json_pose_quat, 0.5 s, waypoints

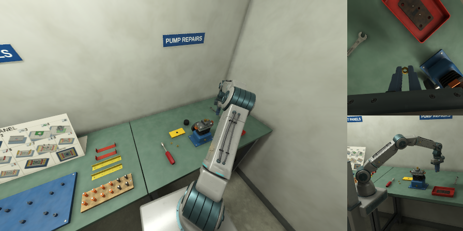R 535 -439 154, 0 0 -100, -84 55 0, 12. Base. Head -20 41. Camera 2 121 727, 71 -26 -66, -35 -94 0
{"arm": {"position": [0.535, -0.439, 0.154], "rotation": [0.003, 0.477, -0.879, 0.000], "gripper": 0.012}, "base": [0.000, 0.000, 0.000], "head": [-0.354, 0.715]}

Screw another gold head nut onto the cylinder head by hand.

{"arm": {"position": [0.488, -0.337, 0.224], "rotation": [0.002, 0.812, -0.584, -0.003], "gripper": 0.000}}
